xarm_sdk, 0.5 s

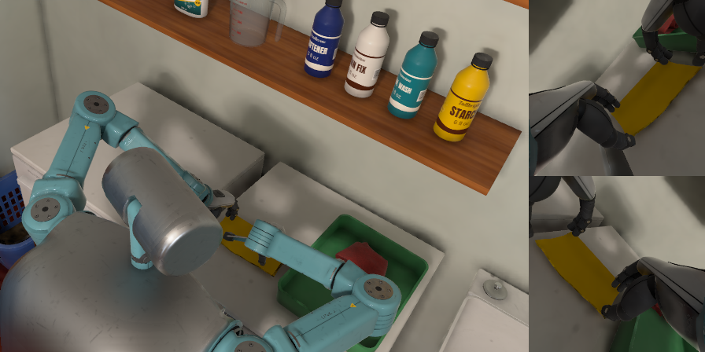R 491 -32 917, 6 1 -100, 98 17 6, 39, tips 15 19 125, 21 74 125, 4 74 126. L 487 125 923, 6 0 -100, -99 12 -6, 61, tips 15 -9 125, 21 -85 126, 4 -85 125. Base. Camera -306 -416 1982, 65 36 -67, 58 -80 14
right.set_servo_cartesian([491.2, -31.9, 917.0, 176.6, -0.2, 99.8])
right.set_gripper_position(349)
right.move_thumb(15.2, 19.3, 124.6)
right.move_index(21.0, 73.6, 125.3)
right.move_middle(4.4, 73.9, 125.7)
left.set_servo_cartesian([487.0, 125.4, 923.4, -176.4, 0.2, -97.2])
left.set_gripper_position(539)
left.move_thumb(15.0, -9.0, 124.8)
left.move_index(20.8, -84.9, 125.7)
left.move_middle(3.7, -84.9, 125.3)
base.move(0.0, 0.0, 0.0)

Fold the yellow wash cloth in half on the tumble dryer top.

right.set_servo_cartesian([484.0, -35.2, 907.2, 176.6, -0.1, 94.5])
right.set_gripper_position(183)
right.move_thumb(15.2, 28.3, 123.7)
right.move_index(21.0, 65.1, 124.9)
right.move_middle(4.4, 66.2, 125.2)
left.set_servo_cartesian([487.0, 125.3, 923.4, -176.4, 0.2, -97.2])
left.set_gripper_position(540)
left.move_thumb(15.1, -8.7, 124.8)
left.move_index(20.8, -85.2, 125.7)
left.move_middle(3.7, -85.3, 125.6)
base.move(-0.1, 0.0, 0.0)
